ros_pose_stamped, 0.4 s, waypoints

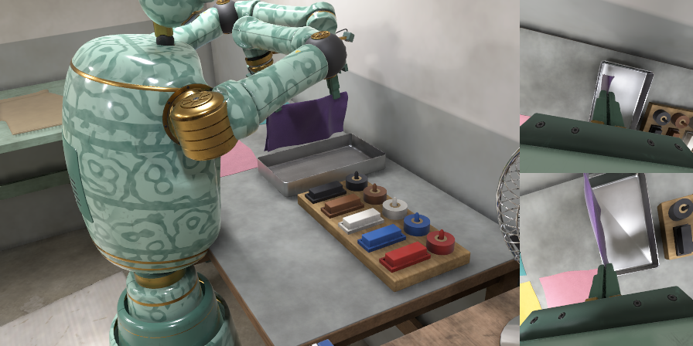R 402 131 189, 26 -1 -97, -1 -100 1, 2. L 582 129 187, 18 -1 -98, -1 -100 1, 2. Base. Camera -167 -1111 689, 34 83 -45, 91 -41 -8
right_pose: {position: {x: 0.4016, y: 0.1309, z: 0.1894}, orientation: {x: 0.991, y: -0.005, z: 0.131, w: 0.003}}
right_gripper: {position: 0.0022}
left_pose: {position: {x: 0.5816, y: 0.1290, z: 0.1873}, orientation: {x: 0.996, y: -0.004, z: 0.088, w: 0.004}}
left_gripper: {position: 0.0022}
base: {forward: 0.0000, left: 0.0000, turn_left: 0.000}

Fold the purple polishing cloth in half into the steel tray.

right_pose: {position: {x: 0.4018, y: 0.1306, z: 0.1894}, orientation: {x: 0.992, y: 0.001, z: 0.128, w: 0.003}}
right_gripper: {position: 0.0014}
left_pose: {position: {x: 0.5822, y: 0.1284, z: 0.1867}, orientation: {x: 0.996, y: -0.002, z: 0.087, w: 0.004}}
left_gripper: {position: 0.0020}
base: {forward: 0.0000, left: -0.0002, turn_left: 0.000}
